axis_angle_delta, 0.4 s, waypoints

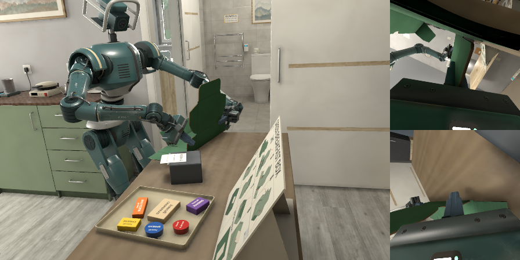R 562 -196 70, 35 60 -72, -9 -75 -66, 0. L 546 99 69, -1 -100 -5, 100 -1 -10, 3. Base. Camera 1205 -1227 522, -49 81 -31, 87 50 -6

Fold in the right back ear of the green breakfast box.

right position: -4.1 3.1 -2.3; rotation: -0.38 -0.60 0.70 5.0
left position: 0.0 0.0 0.0; rotation: 0.66 -0.67 0.35 0.6; gripper: 0.0
base: 0.0 0.0 0.0
